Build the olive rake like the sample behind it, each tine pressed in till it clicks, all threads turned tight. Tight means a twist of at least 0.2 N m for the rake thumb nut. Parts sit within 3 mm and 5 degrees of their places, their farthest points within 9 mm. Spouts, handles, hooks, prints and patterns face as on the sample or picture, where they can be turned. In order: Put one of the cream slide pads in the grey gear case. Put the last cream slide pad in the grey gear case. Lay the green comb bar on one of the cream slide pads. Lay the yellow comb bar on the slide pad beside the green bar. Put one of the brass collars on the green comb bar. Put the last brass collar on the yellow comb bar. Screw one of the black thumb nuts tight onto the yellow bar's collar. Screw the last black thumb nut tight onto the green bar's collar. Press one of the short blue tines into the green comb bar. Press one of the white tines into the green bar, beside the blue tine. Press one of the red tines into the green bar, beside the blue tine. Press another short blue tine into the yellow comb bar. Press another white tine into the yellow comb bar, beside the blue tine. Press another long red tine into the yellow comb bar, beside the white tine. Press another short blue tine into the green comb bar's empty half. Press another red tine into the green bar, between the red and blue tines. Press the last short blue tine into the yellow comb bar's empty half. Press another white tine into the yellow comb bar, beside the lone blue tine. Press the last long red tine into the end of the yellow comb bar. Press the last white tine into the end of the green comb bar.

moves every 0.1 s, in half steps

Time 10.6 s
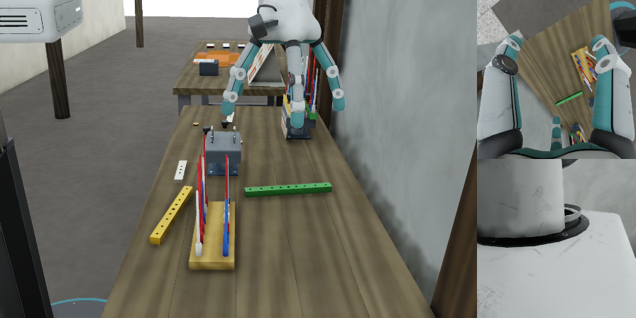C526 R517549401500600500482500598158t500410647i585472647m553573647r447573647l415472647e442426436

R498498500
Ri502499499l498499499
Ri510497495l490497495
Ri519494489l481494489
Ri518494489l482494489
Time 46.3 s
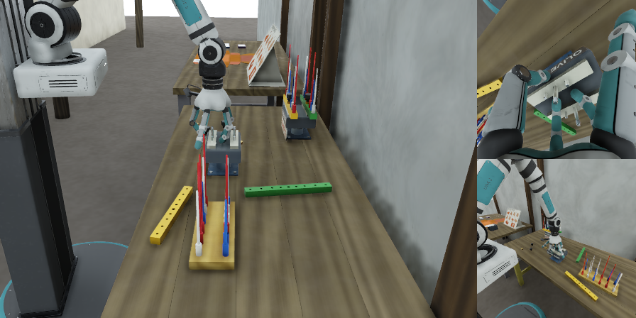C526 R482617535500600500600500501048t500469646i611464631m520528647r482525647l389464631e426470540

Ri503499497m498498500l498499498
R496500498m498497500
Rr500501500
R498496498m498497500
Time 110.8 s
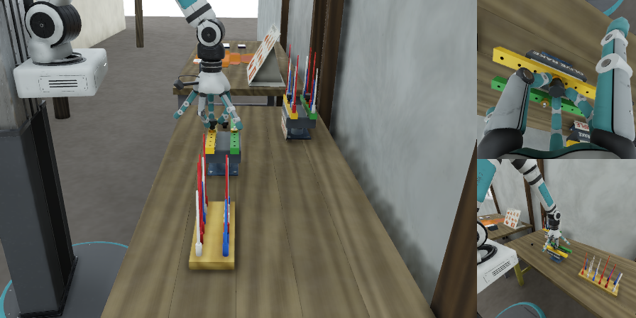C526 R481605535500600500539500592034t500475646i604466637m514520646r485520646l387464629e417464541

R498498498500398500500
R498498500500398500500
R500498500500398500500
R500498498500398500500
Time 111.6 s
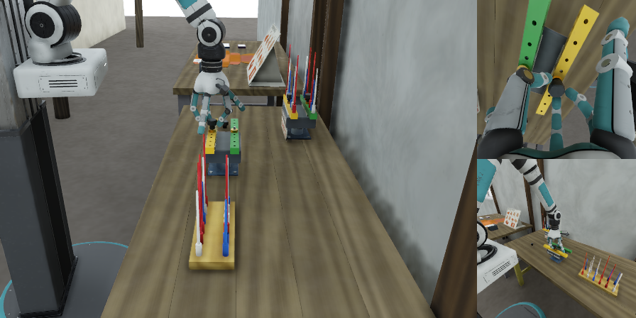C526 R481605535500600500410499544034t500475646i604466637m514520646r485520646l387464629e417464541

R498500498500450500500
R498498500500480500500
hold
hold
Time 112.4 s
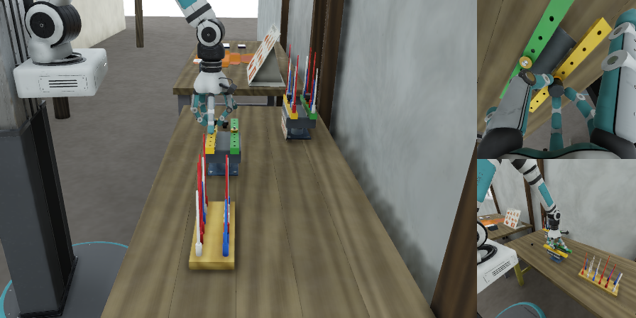C526 R481605535500600500404500527029t500478646i611464631m513518646r487519646l387464629e417464541

Rt500505500m497496500r503496500
R498498500500504500500t500505500m497496500r503496500
R498498500500530500500t500501499m499499499r501499499
R498500498500560500500t500504497i502499498m498497497r502497497l503501502
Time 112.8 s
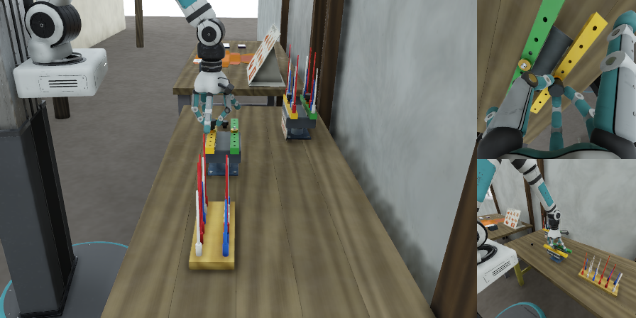C526 R481605535500600500409500542024t500480647i610465632m512516647r488517647l387464629e417464541

R500500498500582500500t500506496i498500501m496497497r502496497l506502505
R500500498500596500500i496501503l506502505
R498498498500602500500t500505498i496502504l506502505
R498498500500604498500i498501502m496496498l506502505
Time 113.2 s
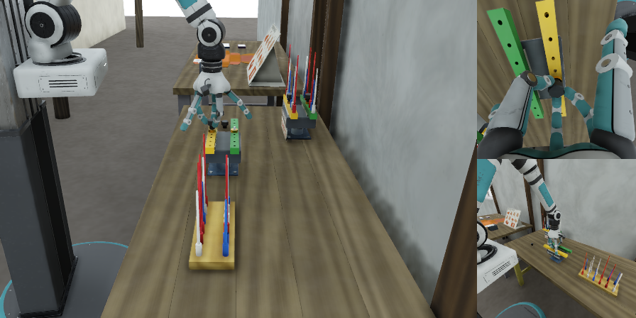C526 R481605535500600500460500592023t500481646i603467638m512516646r488517646l394466635e417464541

R498498500500604498500l506502504
R498498498500604500500i499500501l506502504
R500498498500604500500m496497498l507502504
R500498498500604500500
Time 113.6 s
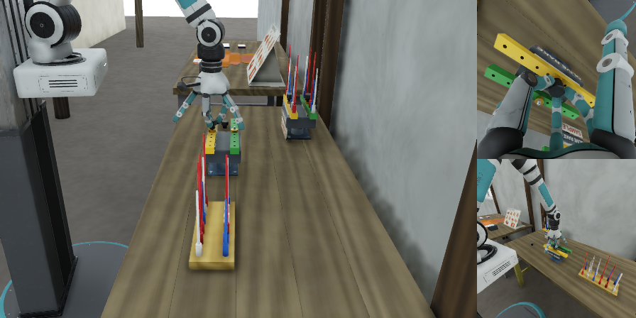C526 R481605535500600500528500596023t500481646i602467638m512516646r488517646l401468639e417464541

R498498498500604500500l504501503
R498498498500604500500
R498498498500604500500l503501502
R498498498500604500500
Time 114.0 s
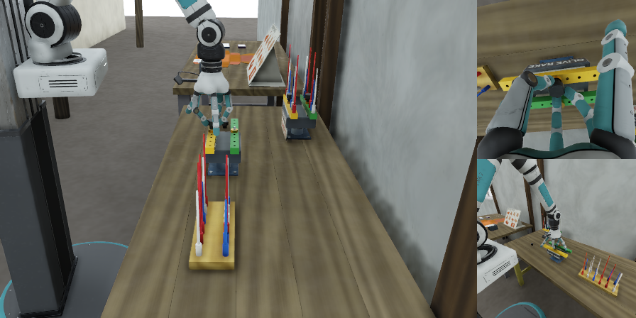C526 R481605535500600500592500539023t500481646i602467638m512516647r488517646l405469642e417464541

R498498498500604500500
R498498498500604500500
R498500498500604498500
R498500498500604498500
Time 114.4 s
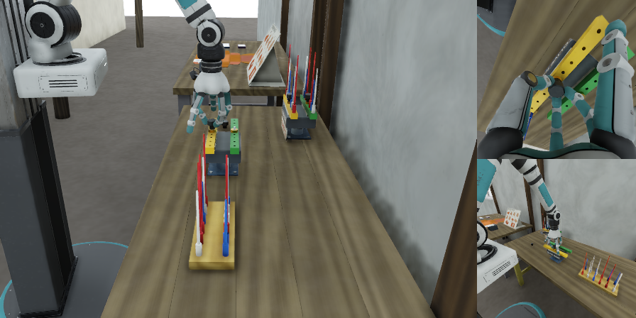C526 R481606535500600500592500462023t500481646i602467638m512516646r488517646l406470643e417464541

R498498498500604500500
R498498498500604500500
R498498498500604500500
R498498498500604500500
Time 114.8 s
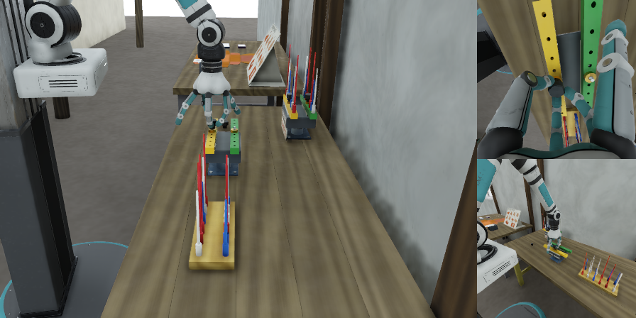C526 R481605535500600499547500412023t500481646i602467638m512516647r488517646l406470643e417464541

R498500498500604500500
R498500498500604500500
R498498498500604500500
R498498498500604498500
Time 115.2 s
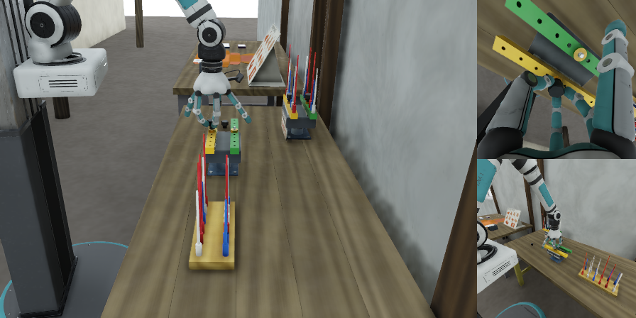C526 R481606535499600500461500408023t500481646i602467638m512516646r488517646l406470643e417464541

R498498498500604498500
R498498498500604500500
R498500498500602500500
R498500500500594500500
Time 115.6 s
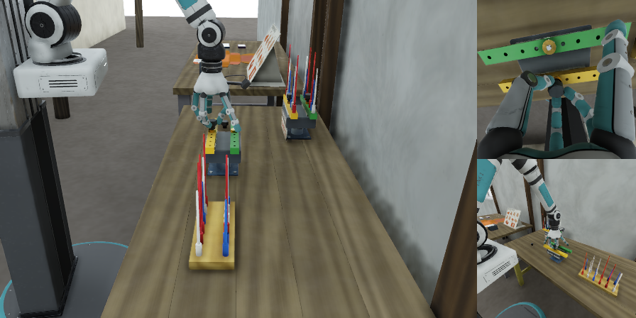C526 R481606535500600500408500462023t500481646i602467638m512516646r488516646l406470643e417464541

R498498500500580500500
R498498498500552500500
hold
hold
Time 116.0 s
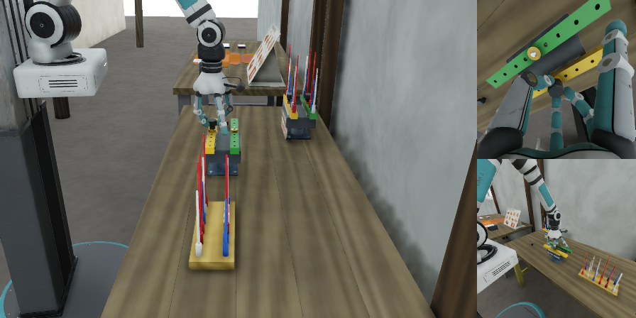C526 R481606535500600500400500492023t500481646i602467638m512516646r488516646l406470643e417464541

R498498500500496500500m496497498r501496499
R498498500500488500500t500502499m498499499r501498499
R498498500500464500500t500499500m500501500r500501500
R498500500500440500500
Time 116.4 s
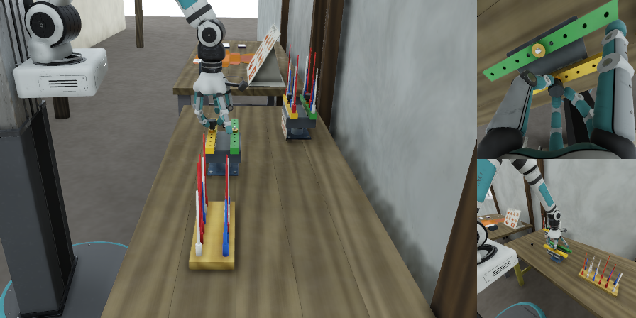C526 R481606535500600500404500473025t500479647i602467638m512517647r487517646l406470643e417464541

R498500500500418500500t500499500m501500500r500501500
R498498498500404500500m501500500r500501500
R498498498502398500500t500498500m502501500r499502500
R500498498502398500500t500497500m503502500
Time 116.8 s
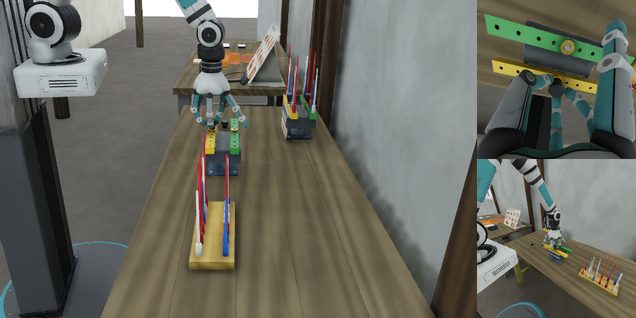C526 R481606535500600500438500422028t500478647i602467638m513518647r487518646l406470643e417464541

R500498498500398500500
R498498498500398500500i505499496r499501500l492497495
R498500500500398500500i506498495l487496491
R498500500500398500500i507498494m500501500r500501500l485495490
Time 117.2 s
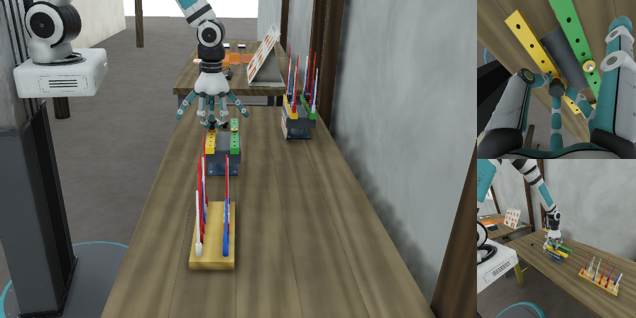C526 R481606535500600500520500402033t500475647i607465635m515520647r486519646l397467637e417464541

R498498498500398500500i506498494r500501500l489496492
R498498498502398500500i505498496l493498495
R498498498502396500500l497499497
R500498498500396500500i502499498
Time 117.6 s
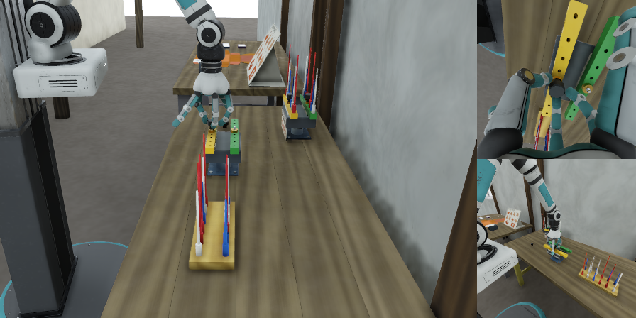C526 R481606535500600500583500445033t500475647i612463630m515520647r486520646l389464631e417464541

R500498500500398500500l498499498
R498500500500398500500l496499497
R498500498500398500500
R498498498500398500500l499500499
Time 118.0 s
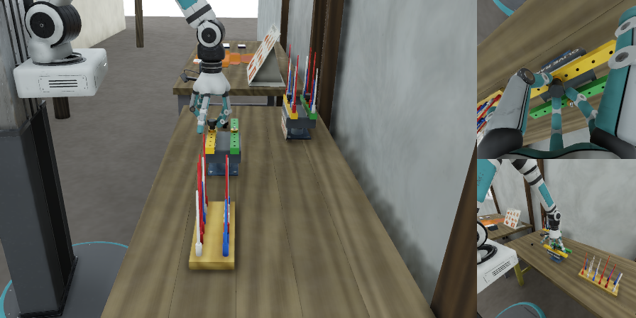C526 R481606535500600500598500519033t500475647i612463629m515520647r486520646l387464629e417464541

R498498498500398500500
R498498500500398500500
R498498500500398500500
R498498500500398500500
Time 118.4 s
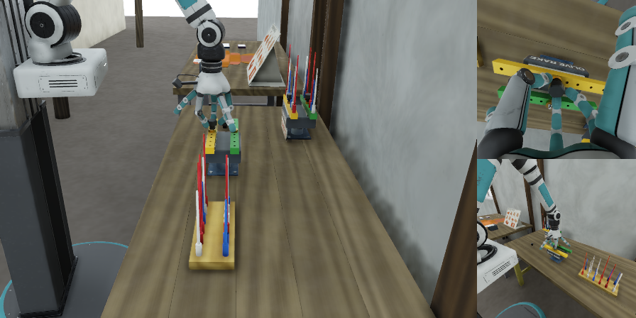C526 R481606535500600500556500583033t500475647i613463629m515520647r486520646l387464629e417464541

R498498498500398500500
R500498498500398500500
R500498498500398500500
R498500498502396500500
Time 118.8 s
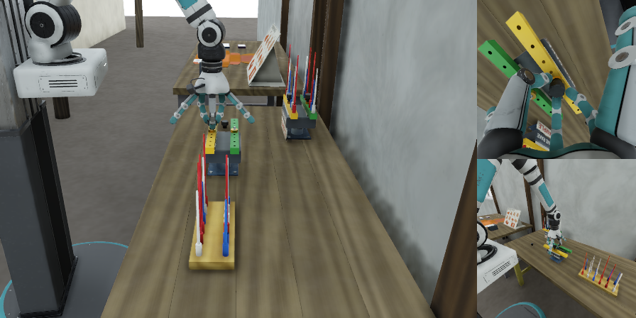C526 R481606535500600500482500598033t500475647i613463629m515520647r486520646l387464629e417464541

R498500500502396500500
R498498500500398500500
R498498498500398498500
R498498498500408498500
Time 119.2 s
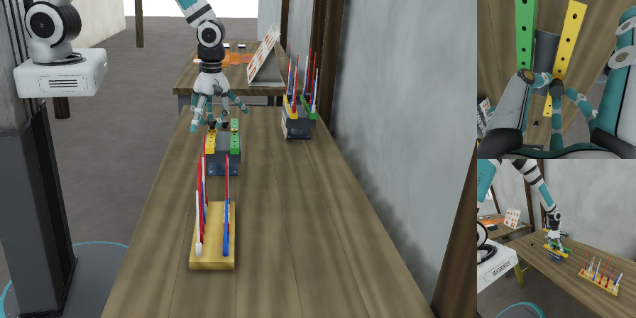C526 R481606535500600500418500557033t500475647i613463629m515520647r486520646l387464629e417464541

R498498498500422500500
R498498500500450500500
R498498500500480500500
hold
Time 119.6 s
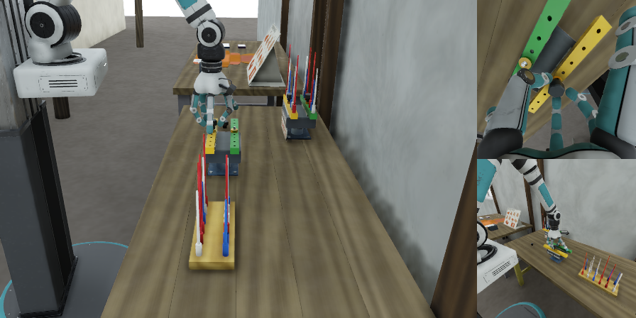C526 R481606535500600500405500530033t500475647i613463629m515520647r486520646l387464629e417464541

hold
R500500498500498500500t500503500m498498500r501498500
R500500498500494500500t500506500m497495500r503496500
hold
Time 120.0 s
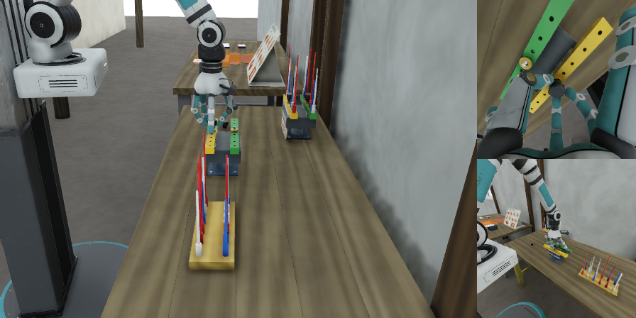C526 R481606535500600500404500527027t500479647i613463629m513518647r487518647l387464629e418464541

R498498498500498500500t500506500m497495500r503496500
Rt500502499m499498499r501499499
R498498498500504500500t500505497i498501502m497496498r502496498l502501502
R498500500500530500500t500506496i495502504m497496497r503496497l506502505
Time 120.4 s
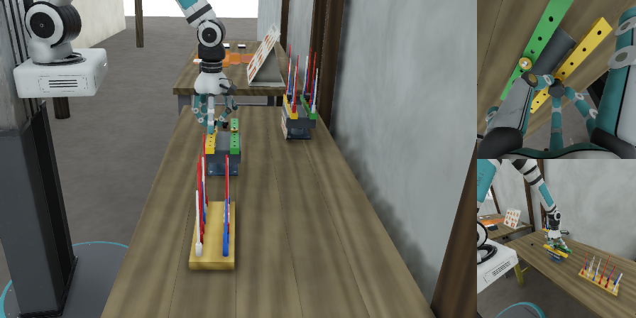C526 R481606535500600500404500528025t500480647i612463629m512517647r487518647l388464630e417464541

R498498500500560500500t500505497i494502505m498497498r502497498
R498498498500582500500i494502505l506502505
R498498498500596498500t500506497i495501504m496497497r502496498l506502505
R498498498500602498500i495502504r502495498l506502505
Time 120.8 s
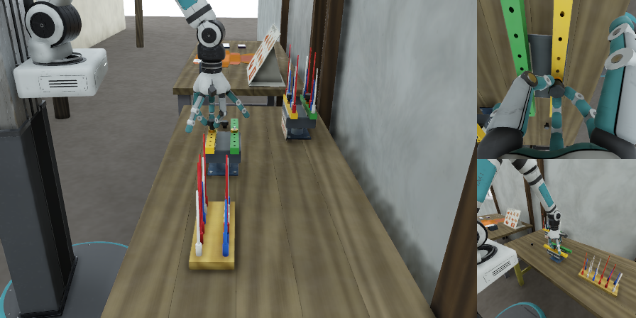C526 R481606535500600500435500576025t500480647i605466635m512516647r488518646l395466636e417464541

R498498500500604500500i494502504l506502504
R498498500500604500500i494502504m496497498l505501503
R498498498500604500500i494502504l504501502
R498498498500604500500i495502503l504501503
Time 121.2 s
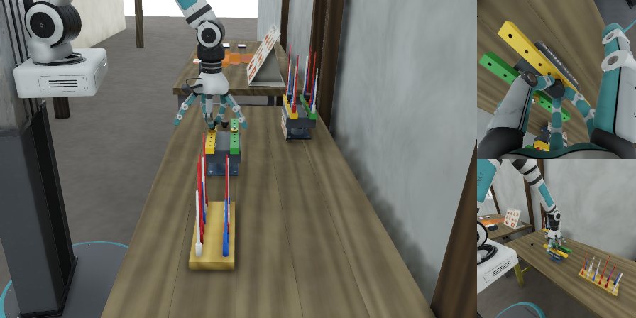C526 R481606535500600500508500600024t500480647i599468640m512516646r488517647l402468640e417464541

R498498500500604500500i495502503l505501503
R498498500500604500500
R500498498500604500500l501500500
R500498498500604500500l500501500
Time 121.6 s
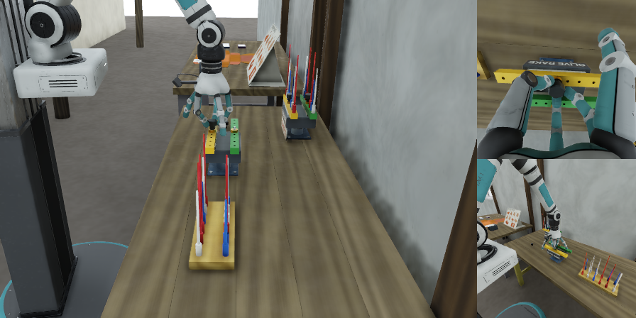C526 R481606535500600500583500556024t500480647i594470642m512516646r488517647l406469643e418464541

R498498498500604500500
R498498498500604498500
R500498498500604498500i499500501l501500500
R500498498500604500500
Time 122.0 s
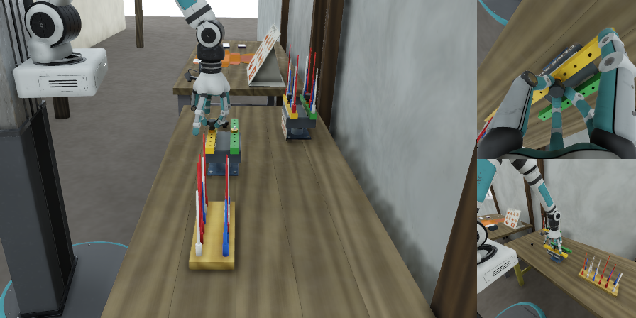C526 R481606535500600500598500481024t500480647i594470643m512516646r488517646l406470643e417464541

R498498498502604500500
R498498498500604500500
R498498498500604500500
R498498498500604500500
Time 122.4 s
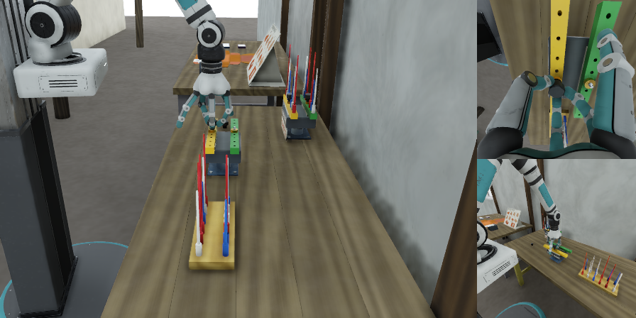C526 R481606535500600500563500423024t500480647i593470643m512516646r488517646l406470643e418464541

R498498498500604500500
R498498498500604500500
R498498498500604500500
R498498498500604500500
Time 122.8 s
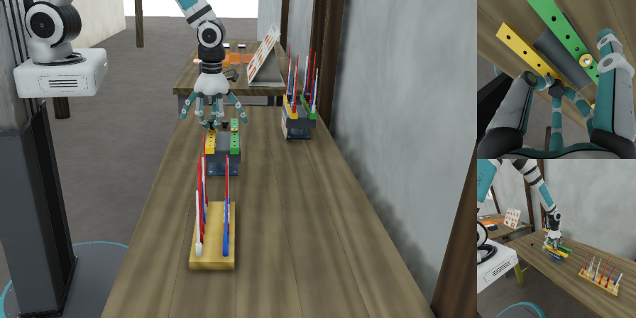C526 R481606535499600500480500402024t500480647i593470643m512516646r488517646l406470643e418464541

R498498498500604498500
R498498498500604498500m495498498r501494497
R498498498500604500500
R498498498500604500500
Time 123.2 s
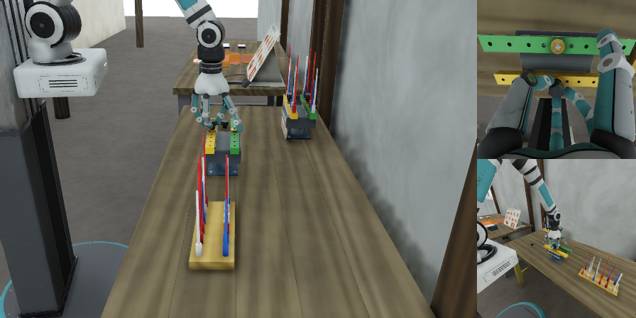C526 R481606535500600500416500446024t500480647i593470643m512516646r488517646l406470643e418464541

R498498498500594500500
R498498498500578500500
R498498498500552500500
hold
